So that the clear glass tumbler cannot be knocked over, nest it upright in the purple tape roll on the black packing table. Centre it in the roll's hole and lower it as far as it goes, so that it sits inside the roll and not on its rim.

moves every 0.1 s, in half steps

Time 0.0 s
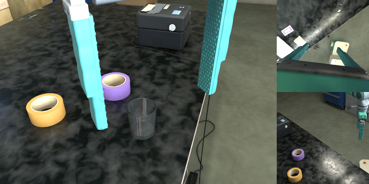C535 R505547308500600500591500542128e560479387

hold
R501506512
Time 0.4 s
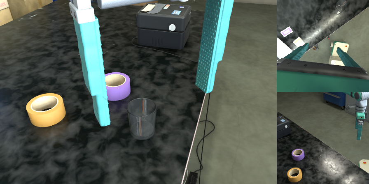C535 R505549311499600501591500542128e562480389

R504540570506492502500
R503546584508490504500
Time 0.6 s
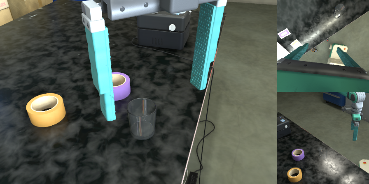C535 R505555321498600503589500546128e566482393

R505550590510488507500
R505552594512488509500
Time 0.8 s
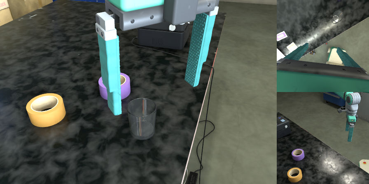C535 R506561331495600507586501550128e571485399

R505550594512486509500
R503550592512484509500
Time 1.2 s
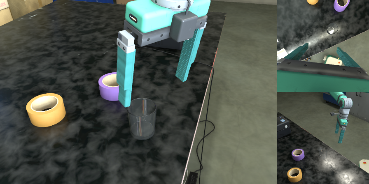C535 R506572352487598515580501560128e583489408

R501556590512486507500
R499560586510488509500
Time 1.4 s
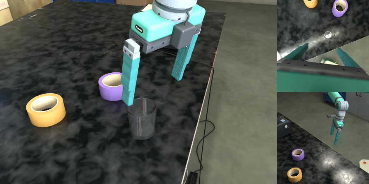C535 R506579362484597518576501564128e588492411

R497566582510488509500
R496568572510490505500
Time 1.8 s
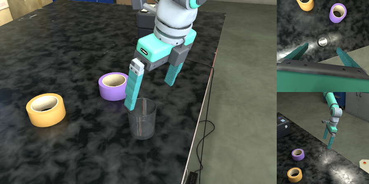C535 R505592376479595522572500569128e595500416

R493546526
R495528512
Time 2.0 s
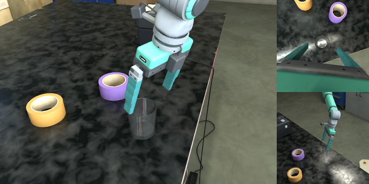C535 R504598379479595522572500569128e596503416

hold
hold
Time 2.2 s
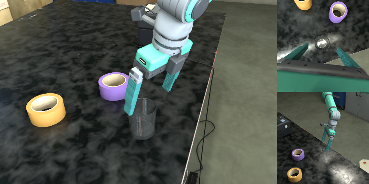C535 R504599379479595522572500569128e596504416

R498502500
R492512504
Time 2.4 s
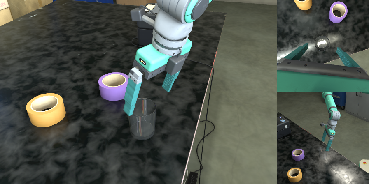C535 R503600379478595522572500569128e596504416

R485526509
R483534511
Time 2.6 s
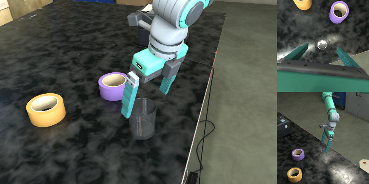C535 R502602380479595522572500569128e594506416

R483538511
R487542509e492534496
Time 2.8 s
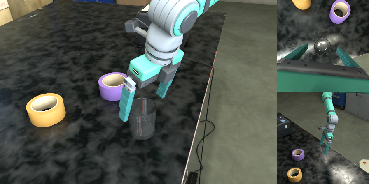C535 R500608382479595522573500569128e593509415

R489542509e494534496
R488536505
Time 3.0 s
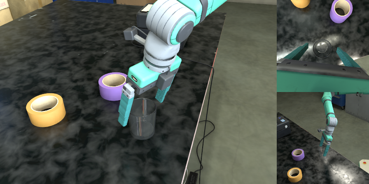C535 R499613383479595522572500569128e593512415

R490528505
R494514500
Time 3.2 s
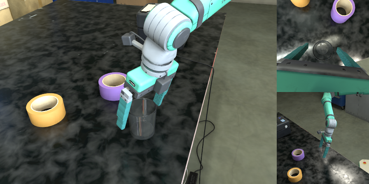C535 R498615384479595522572500569128e592515414

hold
hold
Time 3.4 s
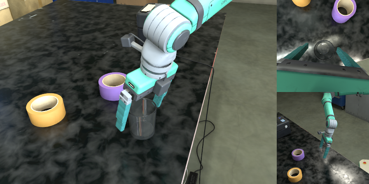C535 R497615383478595522572500570128e591515414

R504500506500500500460
R502500506500500500460
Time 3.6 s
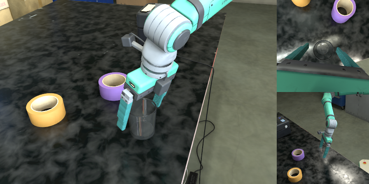C535 R498615383478595522572500570124e592515414

R500500504500500500460
R500500500500500500460
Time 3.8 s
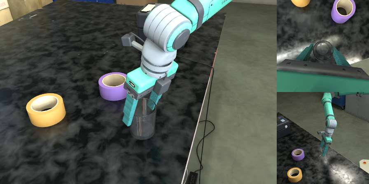C535 R498615384478595522572500570079e592515414

R500500500500500500460
R500500500500500500490
R500500500500500500490
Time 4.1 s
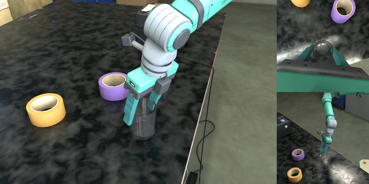C535 R498615384478595522572500569079e592515414

R500500498500500500490
hold
hold
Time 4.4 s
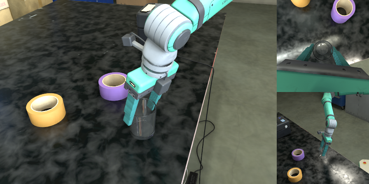C535 R498615384478595522572500569079e592515414

R500500500
hold
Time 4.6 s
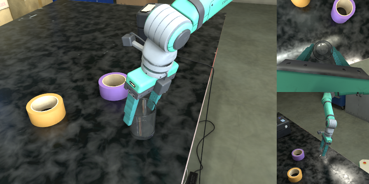C535 R498615384478595522572500569079e592515414

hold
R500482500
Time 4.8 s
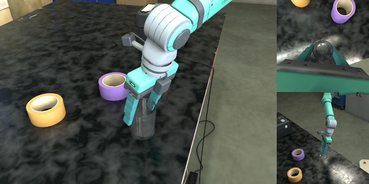C535 R498615384478595522572500569079e592515414

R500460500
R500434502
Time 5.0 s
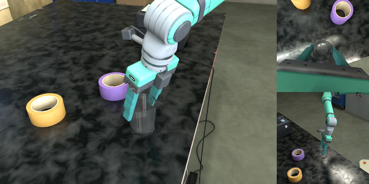C535 R498610384478595522572500569080e592512415

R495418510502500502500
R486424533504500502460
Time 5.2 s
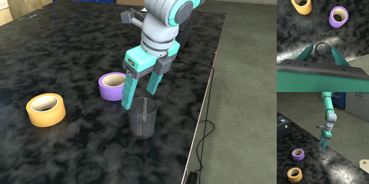C535 R497600385477595523572501570081e594506415

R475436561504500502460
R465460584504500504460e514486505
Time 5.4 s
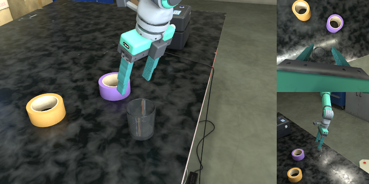C535 R493594393476594525572500570073e595502416

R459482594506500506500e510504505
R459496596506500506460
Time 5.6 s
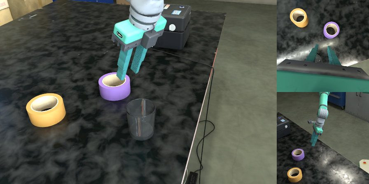C535 R490593401475593526572500569041e596502416

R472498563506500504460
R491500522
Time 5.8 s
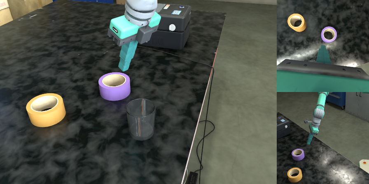C535 R486593409473592527572500569000e596503416

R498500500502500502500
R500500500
